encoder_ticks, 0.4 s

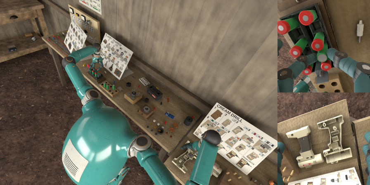R joints 119 138 -60 121 122 -112 -56, 257 -466 223, 0 0 -100, 27 96 0, 126, tips 0 -75 146, 12 74 147, -12 74 147. L joints 97 114 -76 82 -72 89 -30, 414 609 79, -5 -1 -100, 92 -39 -4, 41, tips 0 13 145, 12 -74 147, -12 -16 147. Torso joints 356. Base. Camera -263 -408 1075, 55 41 -73, 68 -72 11
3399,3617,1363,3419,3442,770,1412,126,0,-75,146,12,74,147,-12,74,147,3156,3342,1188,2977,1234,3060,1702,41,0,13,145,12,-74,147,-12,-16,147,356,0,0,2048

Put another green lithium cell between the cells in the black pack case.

3399,3617,1363,3419,3442,770,1412,126,0,-75,146,12,74,147,-12,74,147,3155,3342,1187,2978,1235,3057,1701,44,0,17,145,12,-74,147,-12,-20,147,356,0,0,2048
